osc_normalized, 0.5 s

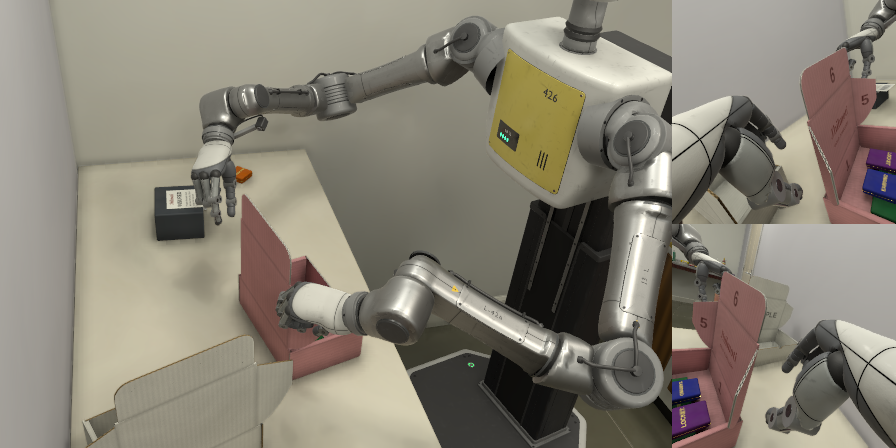R 677 -213 202, 0 47 -88, 68 64 34, 32, tips 13 17 134, 16 84 136, 7 47 80, -11 44 71. L 667 123 201, 2 -48 -88, -73 60 -34, 32, tips 13 -18 134, 16 -84 136, 7 -47 80, -11 -44 72. Base. Camera 1072 908 1037, -41 -70 -58, -89 46 7

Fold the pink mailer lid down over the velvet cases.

[-0.113, 0.209, 0.000, 0.051, -0.017, -0.054, 0.38, 0.000, 0.000, 0.000, 0.000, 0.000, 0.000, 0.000, 0.000, 0.000, 0.000, 0.000, 0.000, -0.097, -0.208, 0.010, -0.056, -0.036, 0.051, 0.38, 0.000, 0.000, 0.000, 0.000, 0.000, 0.000, 0.000, 0.000, 0.000, 0.000, 0.000, 0.000, 0.000, 0.000, 0.000]
